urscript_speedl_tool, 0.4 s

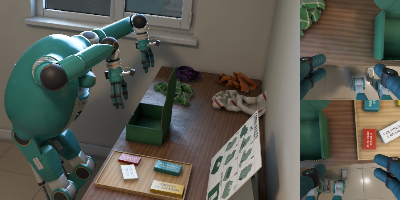R -64 728 1579, 27 96 -6, -23 0 -97, 72, tips 0 -45 145, 12 44 147, -12 44 146. L 41 733 2015, 24 97 -7, -23 -1 -97, 72, tips 0 45 146, 12 -43 147, -12 -44 146. Base. Camera 1787, 3 41 91, 100 -7 0

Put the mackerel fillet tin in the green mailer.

speedl(in_tool([0.000, 0.000, 0.000, 0.00, 0.00, 0.00]), a=5) # right
rq_move(110) # right
set_thumb([0.000, 0.000, 0.000]) # right
set_index([0.000, 0.000, 0.000]) # right
set_middle([0.000, 0.000, 0.000]) # right
speedl(in_tool([0.000, 0.000, 0.000, 0.00, 0.00, 0.00]), a=5) # left
rq_move(110) # left
set_thumb([0.000, 0.000, 0.000]) # left
set_index([0.000, 0.000, 0.000]) # left
set_middle([0.000, 0.000, 0.000]) # left
set_base([0.139, -0.063, -0.008])
